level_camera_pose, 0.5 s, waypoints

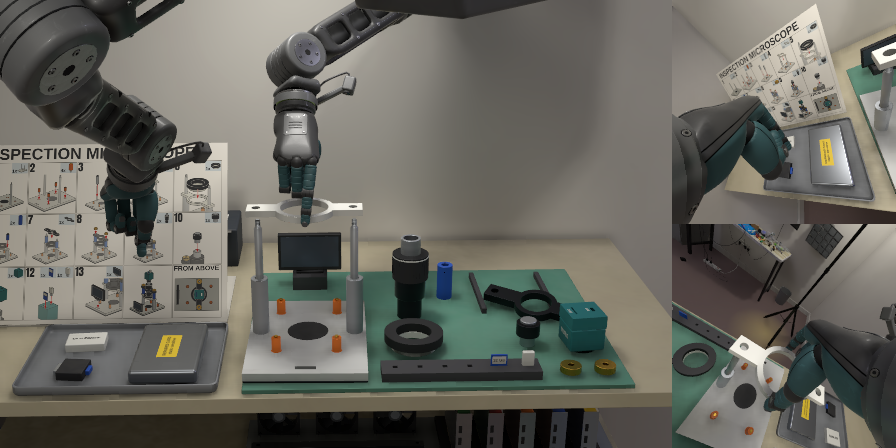R -48 472 1350, 0 100 0, -1 0 -100, 56, tips 15 -1 125, 16 96 126, 6 44 63, -10 42 56. L -278 502 1258, 0 100 0, 43 0 -90, 0, tips 21 -44 80, 17 -48 125, 6 -43 75, -10 -40 66. Base. Camera 701, 0 35 94, 100 1 0
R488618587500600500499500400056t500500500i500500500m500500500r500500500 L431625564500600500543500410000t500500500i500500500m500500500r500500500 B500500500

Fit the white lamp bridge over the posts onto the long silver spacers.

R488621588500600500499500400042t501518501i500482501 L431626564500600500543500410000
